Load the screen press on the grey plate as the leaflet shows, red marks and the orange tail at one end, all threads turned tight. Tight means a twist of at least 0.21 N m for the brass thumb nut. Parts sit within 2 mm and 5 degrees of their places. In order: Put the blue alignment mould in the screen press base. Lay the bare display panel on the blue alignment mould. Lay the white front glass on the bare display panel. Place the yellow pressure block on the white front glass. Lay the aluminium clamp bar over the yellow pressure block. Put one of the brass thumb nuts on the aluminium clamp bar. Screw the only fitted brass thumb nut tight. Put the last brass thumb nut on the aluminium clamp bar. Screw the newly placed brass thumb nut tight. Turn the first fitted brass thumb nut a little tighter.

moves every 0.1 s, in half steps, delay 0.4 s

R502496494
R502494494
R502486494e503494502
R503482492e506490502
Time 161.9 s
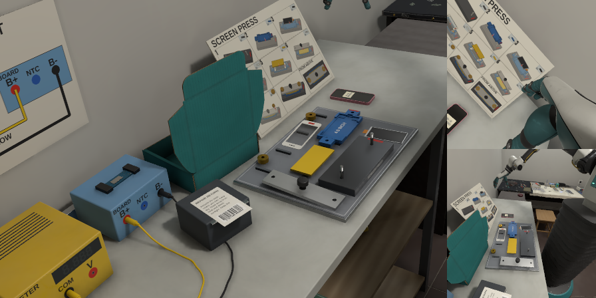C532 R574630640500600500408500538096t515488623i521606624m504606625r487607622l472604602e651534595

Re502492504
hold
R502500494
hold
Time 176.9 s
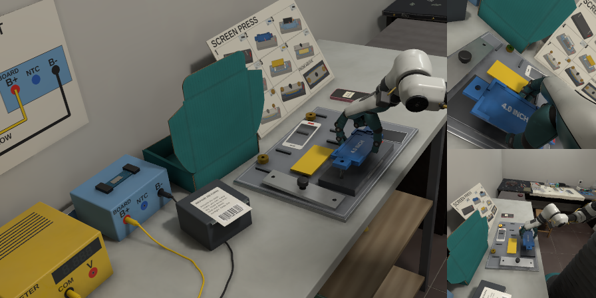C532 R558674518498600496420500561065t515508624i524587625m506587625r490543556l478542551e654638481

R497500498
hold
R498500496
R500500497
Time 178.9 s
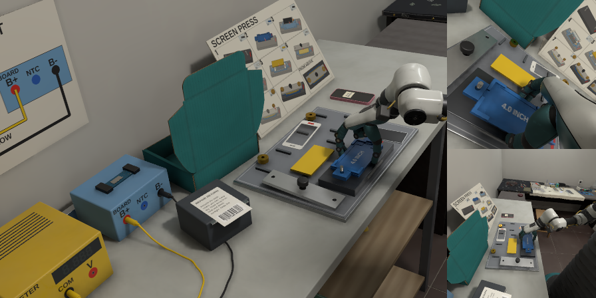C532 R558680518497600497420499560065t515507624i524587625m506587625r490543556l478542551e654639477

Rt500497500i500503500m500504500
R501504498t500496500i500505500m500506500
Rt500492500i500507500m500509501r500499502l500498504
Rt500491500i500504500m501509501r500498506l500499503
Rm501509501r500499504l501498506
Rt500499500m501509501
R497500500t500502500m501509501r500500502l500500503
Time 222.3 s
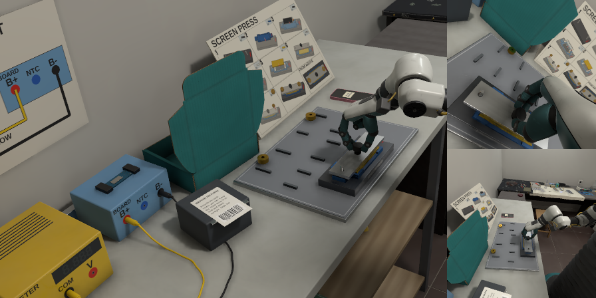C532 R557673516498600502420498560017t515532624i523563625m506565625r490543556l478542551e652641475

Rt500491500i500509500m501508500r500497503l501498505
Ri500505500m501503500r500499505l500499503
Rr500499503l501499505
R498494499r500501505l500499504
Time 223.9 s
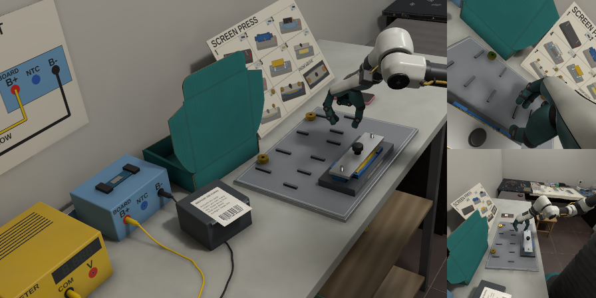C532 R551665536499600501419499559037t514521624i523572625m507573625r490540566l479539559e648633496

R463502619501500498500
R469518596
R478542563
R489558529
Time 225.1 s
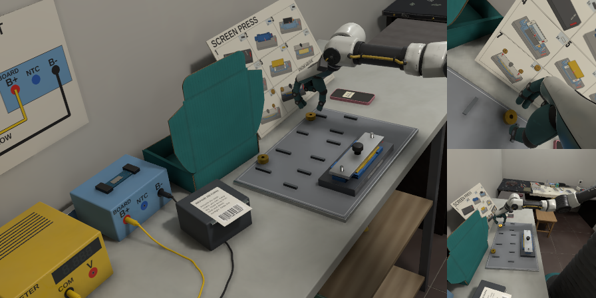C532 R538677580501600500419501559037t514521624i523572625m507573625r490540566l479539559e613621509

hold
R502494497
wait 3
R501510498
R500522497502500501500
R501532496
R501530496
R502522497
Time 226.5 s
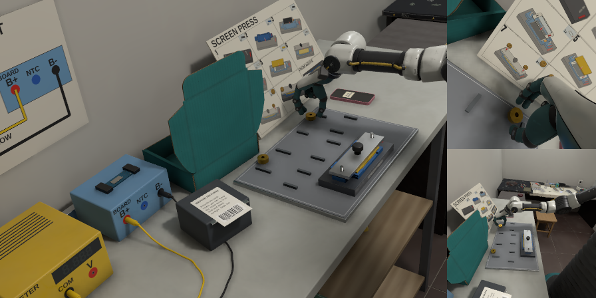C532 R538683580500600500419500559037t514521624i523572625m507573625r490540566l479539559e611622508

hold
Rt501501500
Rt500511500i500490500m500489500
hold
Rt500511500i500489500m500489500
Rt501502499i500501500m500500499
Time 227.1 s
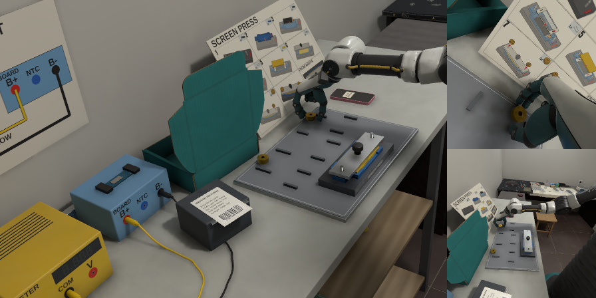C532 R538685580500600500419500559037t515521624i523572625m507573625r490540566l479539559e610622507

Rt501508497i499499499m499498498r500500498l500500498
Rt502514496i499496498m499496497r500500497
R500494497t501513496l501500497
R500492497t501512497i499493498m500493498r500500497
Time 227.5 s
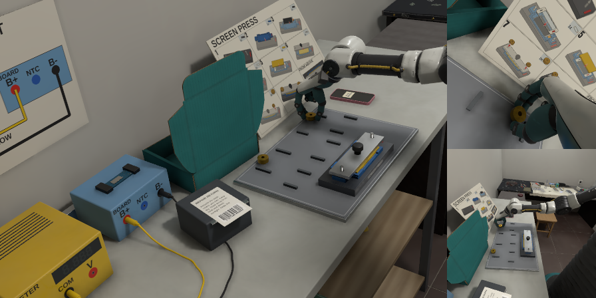C532 R538685580500600500419500559022t515527625i524565626m507565626r490540566l479539559e610622507

R501482496499498502500i499492498r500500497l501501498
R503470492499494502500l500500498
R512454484502482501500t500510497i500494498m500495498r500500497l500500498
R523438472502464501500t500508498i500495499m500496499l500500498
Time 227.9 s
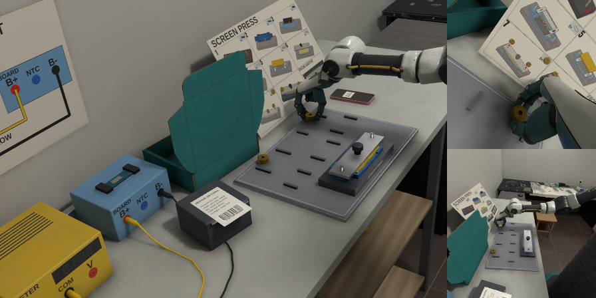C532 R538685580500600500419500559021t515529624i523566625m506565625r490540563l479539557e610622507

R531428458500446500500t500509498r500501497l500501498
R535424449498434499500t500511497i499495499m500495498l500501498
R536436440498426499500t500512497i499494499
R540456435498420499500t501513496i499493498m500494497r499501498l500501499
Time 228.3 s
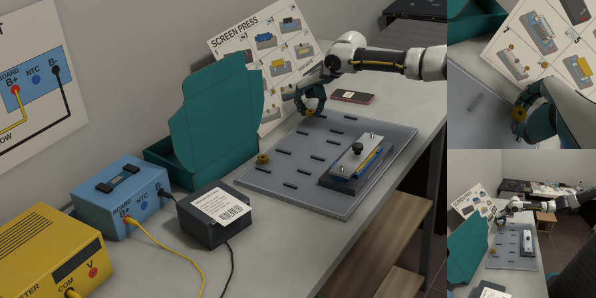C532 R538681579500600500417500555021t515529624i524566625m506564625r490540560l479539555e614622508

R544478430498414499500m500493498l500501499
R545490429498410499500i499493498
R545494429499408502500t501513497r500502499
R545494429497408500500
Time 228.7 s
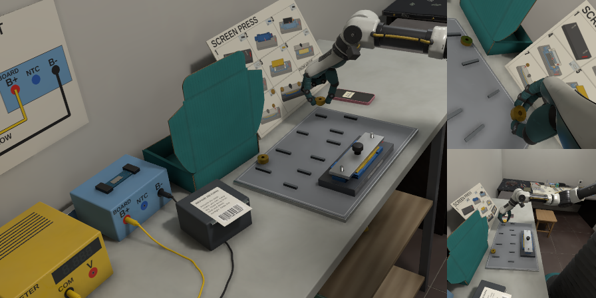C532 R546667569500600501400500510021t515529624i524565625m506565625r490541558l479540552e633615518

R546494430498408499500
R545494429498410499500
R546494427498408499500
R546494427498408499500
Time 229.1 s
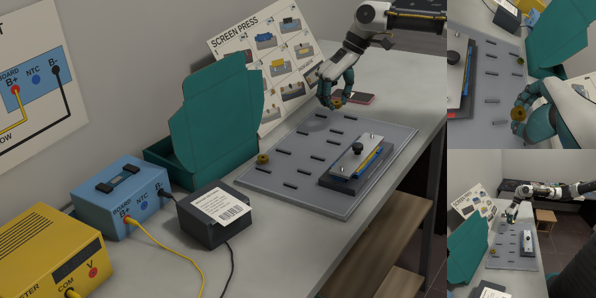C532 R553665557500600501409500458021t515529624i524565625m507564625r490542556l478541551e638611521

R540494435498418499500
R532496449498434499500
R521496468498458499500
R510496483498478499500
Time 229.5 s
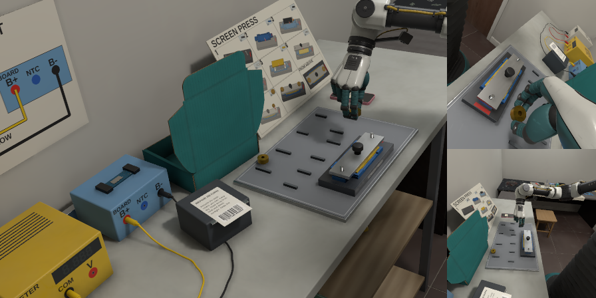C532 R562665543500600501450501413021t515529624i524565625m507564625r490543556l478541551e637611521

Rt501509498i499495499m499496498
R500498497500500500500
Rm500496498
hold
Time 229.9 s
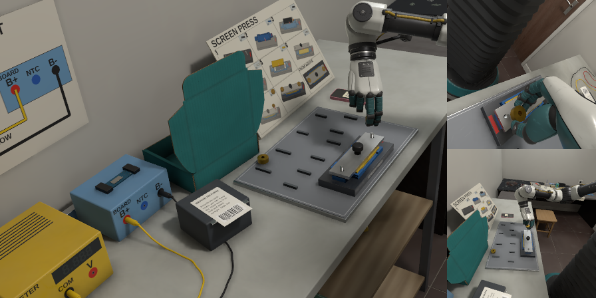C532 R569665533499600500494500400021t515529624i524565625m507564625r490543556l478541551e635615518

R501498498t501511497i499494498m500495498
R501508498t501513497i499493498m500494498
R500518497501500498500t501514496
R498524499
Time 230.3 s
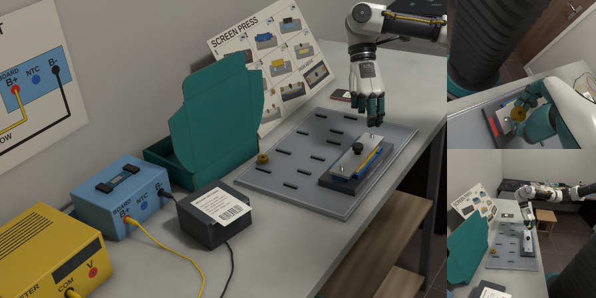C532 R569665533499600500497500400021t515528624i524565625m506564625r490543556l478541551e634615518

R498522499
R498518499
R501514498
R501508498
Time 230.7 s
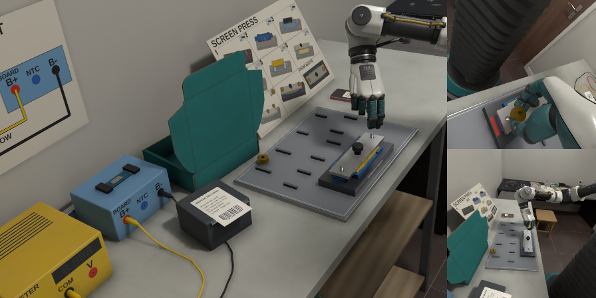C532 R569667533500600500496500400021t515529624i524565625m507564625r490543556l478541551e634617517

R501504498
hold
R500500497
hold
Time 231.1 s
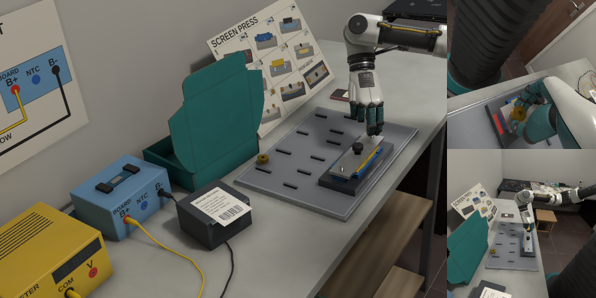C532 R569672533500600500496500400021t515529624i524565625m507564625r490543556l478541551e632619515

R499498494
R501496496
R502498497
Rt501514496i499492498
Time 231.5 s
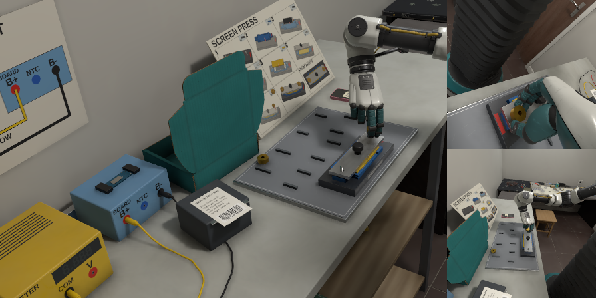C532 R569673533500600500496500400021t515529624i524565625m507564625r490543556l478541551e631620514

R501500498i499493498
R500502497
R500502497
hold
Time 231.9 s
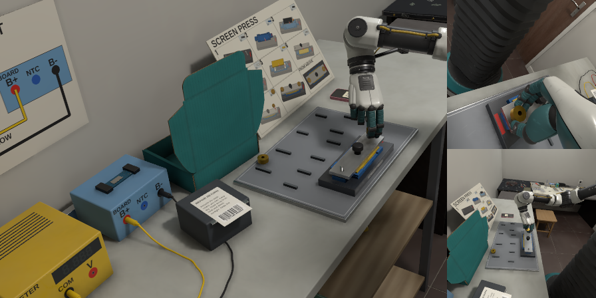C532 R569673533500600500496500400021t515529624i524565625m507564625r490543556l478541551e632620514

Rt502516496i499492498m499494498
Rt502514496i499493498
Rt502516496i499492498
Rt502514496i499493498m500495498
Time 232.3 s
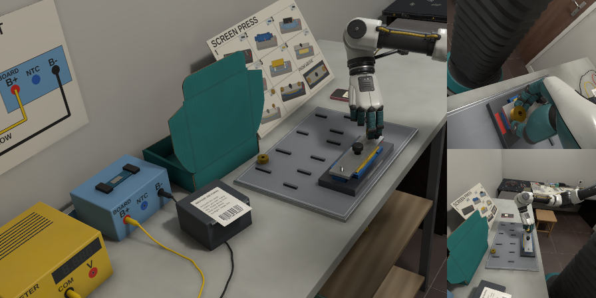C532 R569674533500600500497500400021t514528624i524565625m506564625r490543556l478541551e631620514

R501498498500522500500t502513497i499494498
R501498498500562500500t502514496
R503498500500592500500t502515496i498493498
R503498500499602502500t502516496m500494498
R503498500500598503500t502515496
R503498500502588501500
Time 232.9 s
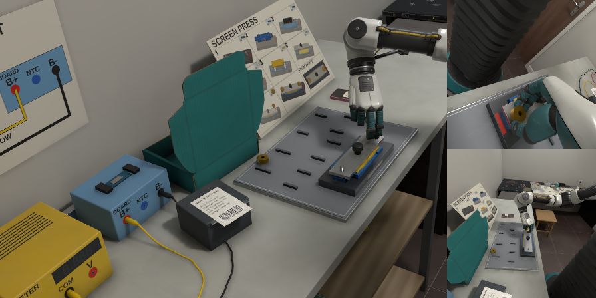C532 R569674533500600500492500400021t515528624i524564625m506564625r490543556l478541551e632619514

R501498498502578501500
R501498498500574500500
R501498498500568500500
R501498498499562502500t502513497
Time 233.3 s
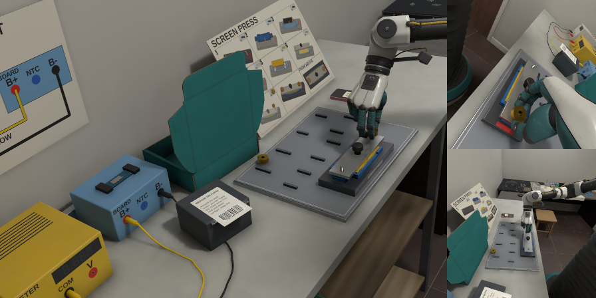C532 R569674533501600500429501430021t514529624i523565625m506564625r490543556l478541551e656603523

R501498498502560501500
R502498497502560501500
R501498496502564501500
R502498497502570501500
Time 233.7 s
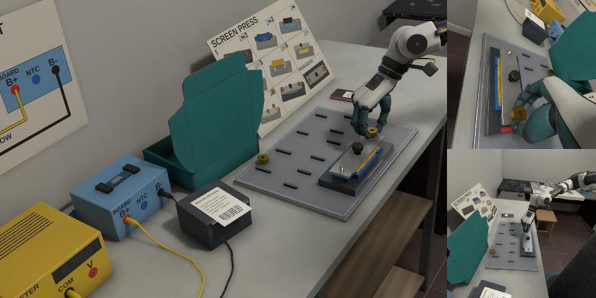C532 R569674533501600500404501471021t514529624i523565625m506565625r490543556l478541551e663593525

R501498498500576500500
R501498498501588498500
R501498498501604498500
R501498498503614500500
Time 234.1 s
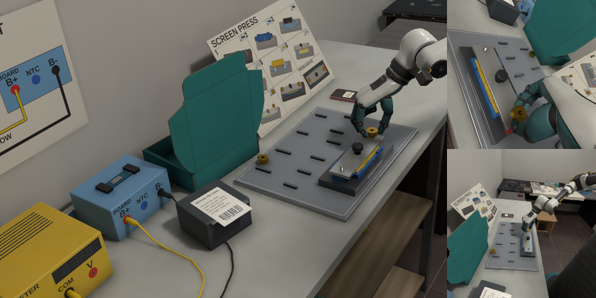C532 R569674533500600500400500507021t514529624i523566625m506565625r490543556l478541551e668597521

R500498497503616500500
R500498497501616498500
R500498497501616498500t500511497m500495498
R500498497501616498500t500512496
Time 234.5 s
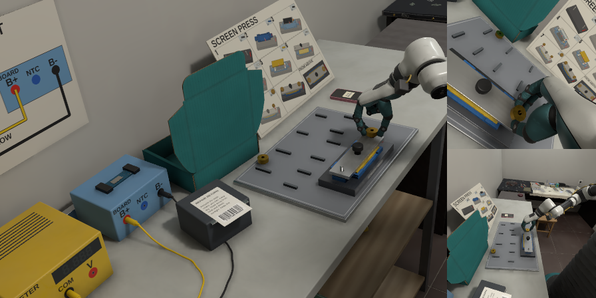C532 R570674533500600499421501561021t515530624i523566625m506564625r490543556l478541551e668619503

R500498497500612497500t499509498i499494499m500497499
R500498497500580497500i499494498
R501498498501536498500
Rt501510497
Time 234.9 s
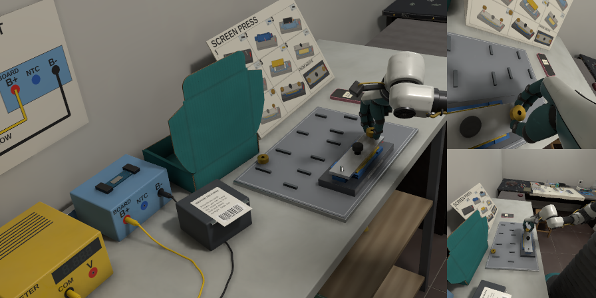C532 R570674533499600500489500599021t516529625i523565625m506564625r490543556l478541551e647641479

Rt502512497
R502498497t502513496i499494498m500496498
R501496498498496499500t500508498i500496499m500497499
R500494497498486499500t499501500i500499500m500499500
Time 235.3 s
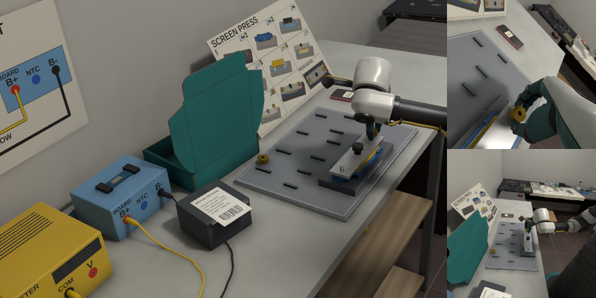C532 R569674533500600500542500591021t514528625i523565625m507564625r490543556l478541551e629643474

R498492499500464500500t499498500i500501500m500502500
R498494499502428501500t499496500i499503500m500504500
R501494498502396501500t500496500i500503500m500504500
R502496497500380500500t500497500i500503500
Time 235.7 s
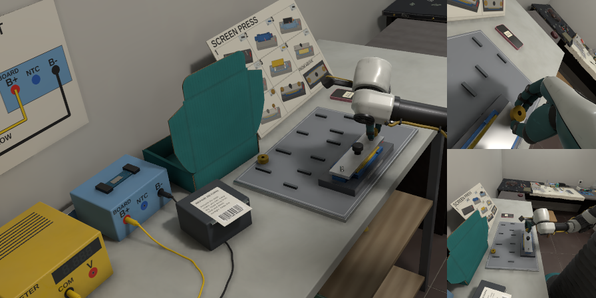C532 R569674532500600500542500591021t515529624i524565625m507564625r490543556l478541551e629643474

R500496497500380500500i500501500m500502500r500499501l500499501
R500496497499384502500r500499502l500499504
R498496496499386502500r500498506l500499503
R498496496499388502500t501500500r500499504l501499506
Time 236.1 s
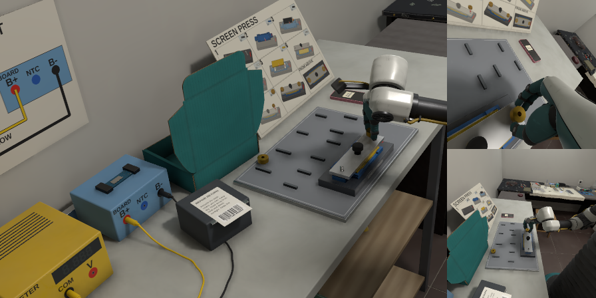C532 R569674533501600500500500600028t514525624i523568625m507567625r490543556l478541551e642642477

R496498495499390502500l501499504
R498496496497406500500r500500502l501499503
R497496498497426500500
R498498499497438500500i501500500r500500502l500500501
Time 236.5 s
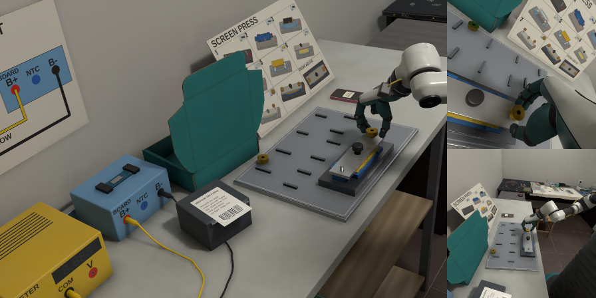C532 R570673533501600501428500570031t514523624i523570625m507569625r490542559l478540554e666624498

R498498499499442502500r500500502
R499496502500442500500
R497496500500444500500r500499501
R498496499500444500500r500499501
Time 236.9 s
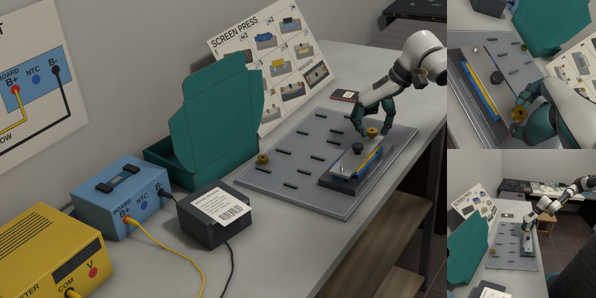C532 R570673533501600501401501512031t515523624i523570625m507570625r490541562l479539558e669598520

R498496496500444500500r500499501
R500496497500436500500r500500501l500500501
R498498496500422500500r500500501
R497498498500410500500
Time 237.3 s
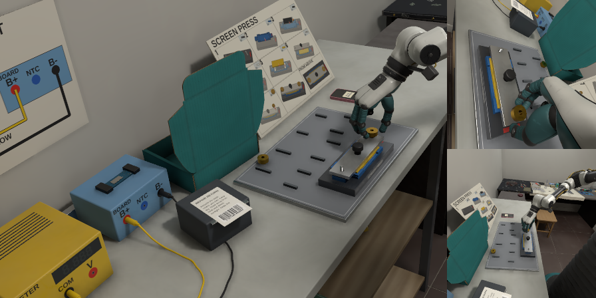C532 R570674533501600501404501473031t515523624i524570625m507570625r490541564l478539559e663591526

R498498496498402499500
R498498499500400497500
R498496496501418498500
R498496496501456498500
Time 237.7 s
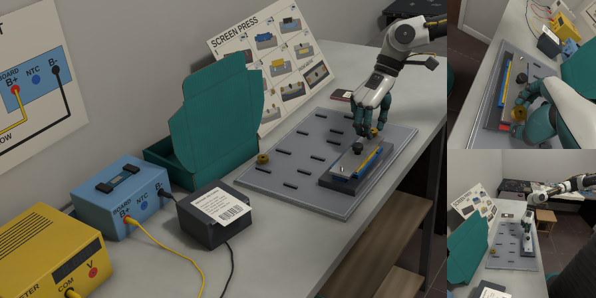C532 R570673533500600501424500435031t515523624i524570625m507570625r490540565l478539559e657601524

R503498500502486497500
R504498501
hold
hold
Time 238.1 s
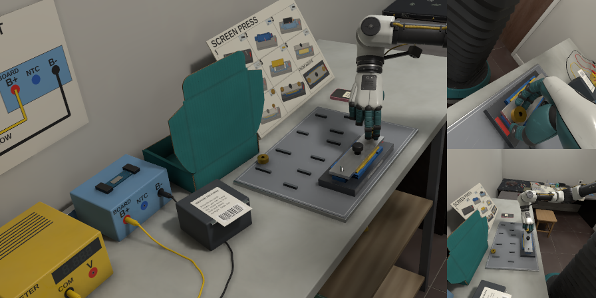C532 R569673533499600500482499402031t515523624i524570625m507570625r490540566l478539560e637617516

hold
R498498499
hold
hold
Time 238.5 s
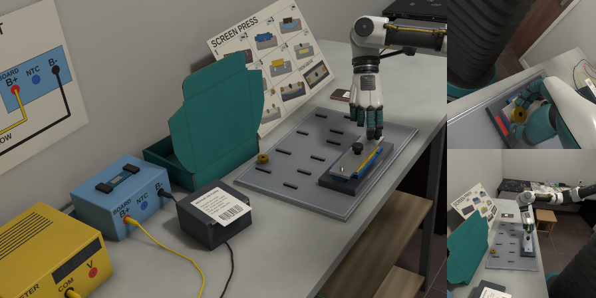C532 R569673533500600500484500401031t515523624i524570625m507570625r490540566l478539560e636618516

hold
Rt500511500i499489500m500490500
Rt500504500i499498500m500498500
Rt500504500i500497500
R500498500t500503499i500497499m499497499
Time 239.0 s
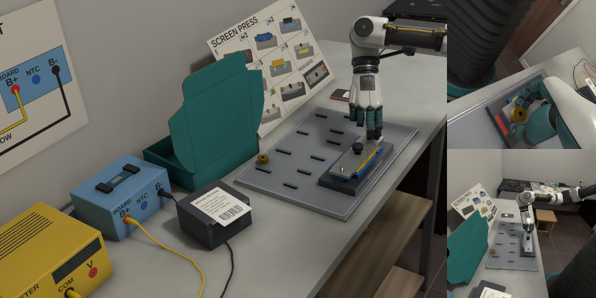C532 R569673533500600500484500401031t515523624i524570625m507570625r490540566l478539560e636618516

Rt501509498i499493499m499493498r500500498l501500498
Rt501514496i499491498m499490497r500500497
R501498498500520500500t501514496i498491498l501501497
R501498498500556500500r500500497
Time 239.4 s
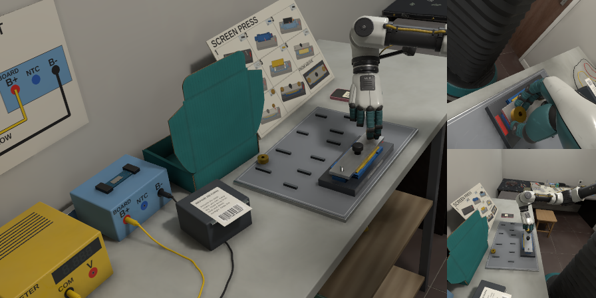C532 R569673533500600500484500401024t515528625i524567626m507568626r490540566l478539560e636618516

R503498500500586500500m500493498r500500497l501500498
R503498500502598501500i499491497l500500498
R503498500502598501500r500500497l500500498
R503498500502586501500
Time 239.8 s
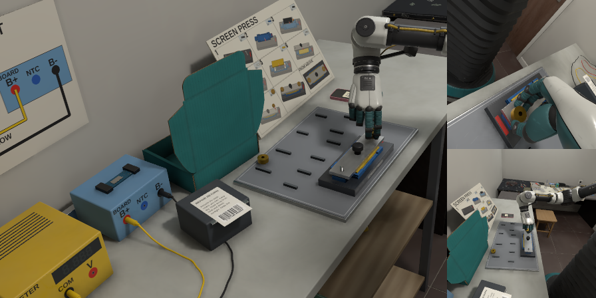C532 R569674533501600500475500403020t515529624i524565626m506565625r490540563l479540557e637617516

R500498500499572502500m500492497r500501497l500501498
R500498500499562502500
R501498498500560500500
R501498498502558501500r499501499l500501498
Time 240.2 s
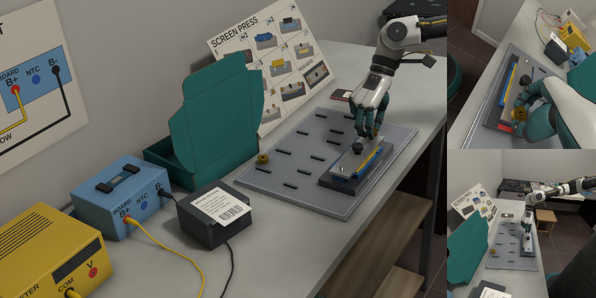C532 R569674533501600501422501437020t514530624i525565626m506565626r490540560l479540554e655604522

R501496498502558501500
R500496497500558500500
R500496497500560500500r500501499
R500496497500574500500
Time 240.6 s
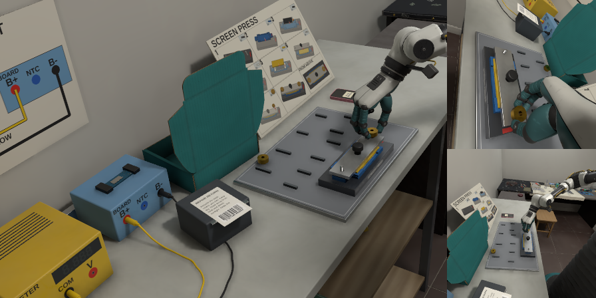C532 R569674533501600500403501475020t515530624i525565625m506565626r490541557l479541553e663592525

R500498497503590500500
R500496497503604500500
R500496500503610500500
R500496500501612498500
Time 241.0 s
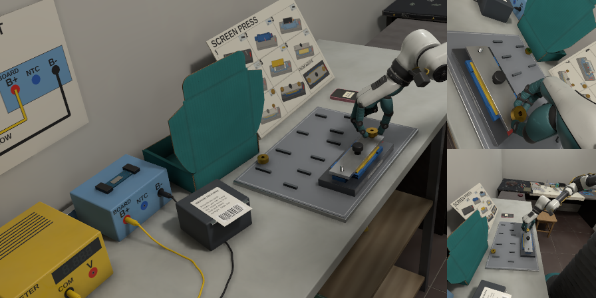C532 R569674533500600499401500515020t515530624i525565625m506565626r490542556l478542551e668598520

R498498499501612498500
R498498499501614498500
R498498499501614498500i497490497m501495498r500501500
R498498499501614498500
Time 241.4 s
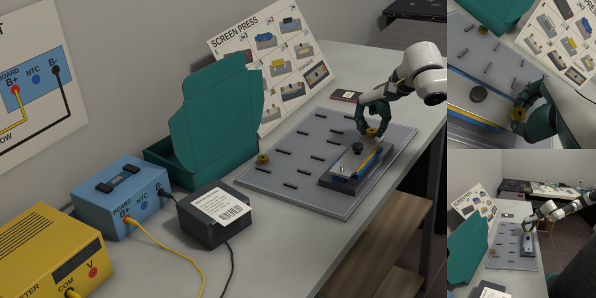C532 R569674533500600500435500576020t516530624i525566625m506564625r490542556l478542551e666624499

R498498499501614498500
R498496499501586498500
R500496500500546497500
hold
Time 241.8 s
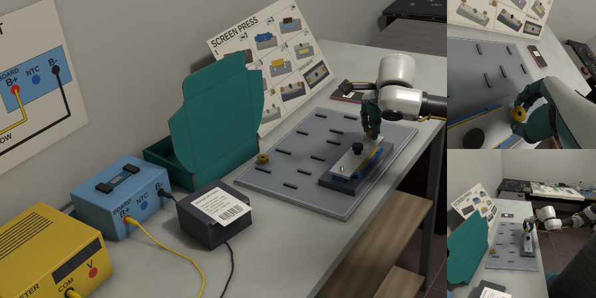C532 R569674533499600500507500600020t515529624i524565625m506564625r490543556l478542551e644642478

R501496498500500500500t503512497i499492498
Rt503510498i499494499m500496499
Rt503511497
R501496498500498500500t502508498i499495499m500497499
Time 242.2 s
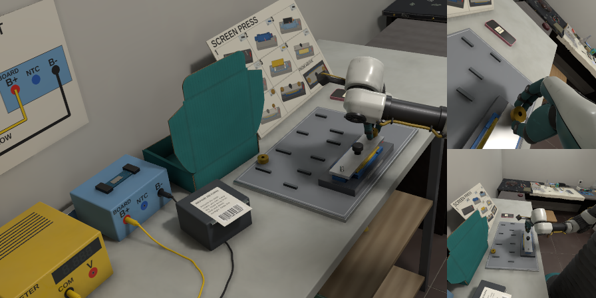C532 R569674533500600500554500584020t513529624i524564625m507564625r490543556l478542551e625643475

R501498498500490500500t500502499i500498499m500499499
R501498498500472500500t500499500i500501500m500501500
R501498498500434500500t500497500i500504500m500504500
R501496498500398500500t500496500i500505500m500505500
